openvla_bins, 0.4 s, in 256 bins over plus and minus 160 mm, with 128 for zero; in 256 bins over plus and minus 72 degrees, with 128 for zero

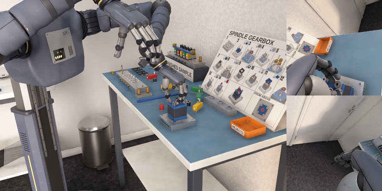R -15 -101 748, 5 92 38, 87 14 -47, 96, tips 15 -12 123, 21 106 124, 4 106 125, -13 107 122, -28 104 102. L 119 18 1151, 5 92 39, -92 -11 37, 16, tips 14 -31 124, 24 -61 125, 7 -62 125, -10 -42 56, -22 -41 51. Base. Camera 575, -5 -92 -38

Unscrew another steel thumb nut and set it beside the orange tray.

128 128 128 128 128 128 255 128 128 128 128 128 128 128 128 128 128 128 128 128 128 128 128 128 128 132 188 154 44 129 128 128 128 127 129 128 128 128 128 128 131 128 130 134 128 128 128
